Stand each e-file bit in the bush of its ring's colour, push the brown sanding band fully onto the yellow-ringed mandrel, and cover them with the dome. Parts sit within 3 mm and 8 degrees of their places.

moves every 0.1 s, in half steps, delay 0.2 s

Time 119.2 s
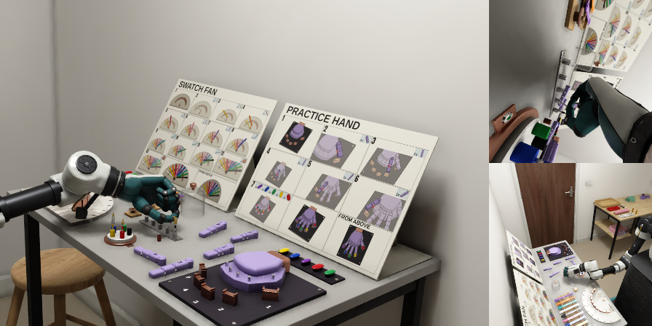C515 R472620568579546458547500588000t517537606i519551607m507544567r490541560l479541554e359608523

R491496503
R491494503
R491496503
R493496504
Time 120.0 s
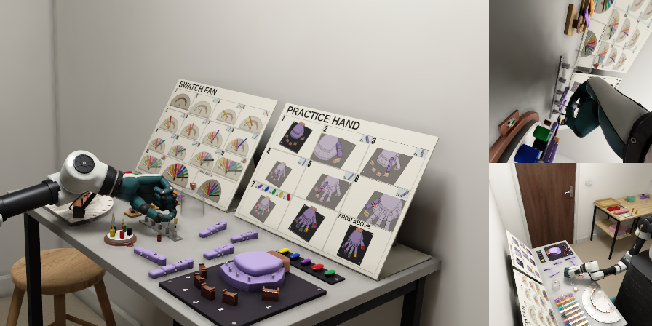C515 R470620569579546458547500588000t517537606i519551607m507544567r490541560l479541554e357608525

R494500503
Rt501503498m500500501l500499501
R497500500
R497502500
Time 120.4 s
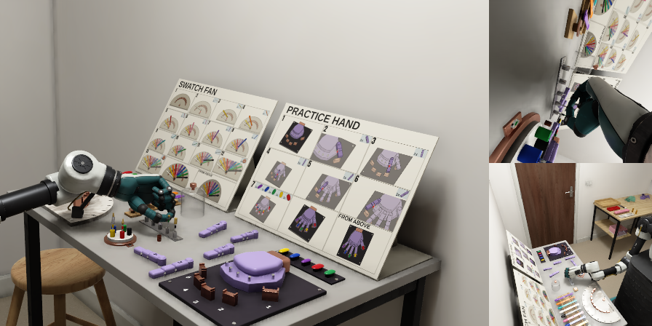C515 R469620569579546458547500588000t517537606i519551607m507544567r490541560l479541554e357608525

hold
hold
hold
hold
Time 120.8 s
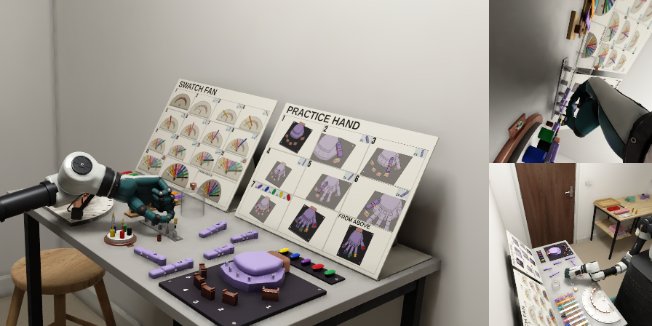C515 R469621569579546458547500588000t518537606i519551607m507544568r490541561l478540555e356608525

hold
hold
Rt500501499i500499499
Rt500500501i500499500
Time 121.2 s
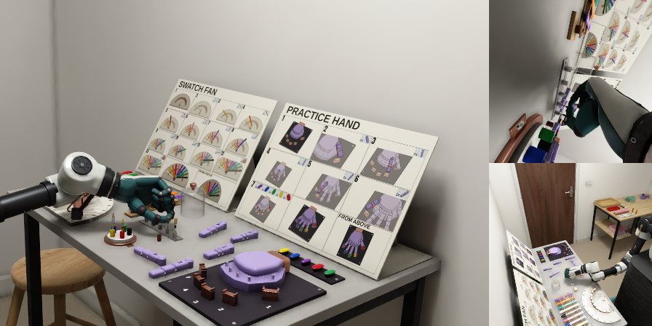C515 R469621569579546458547500588000t518537606i519551607m507544568r490541561l478540555e356608525

Rt500498500i500502500
Rt500495500i499505500
Rt500493501i499511500m500500502r500500502l500500502
Rt500495500m500499504
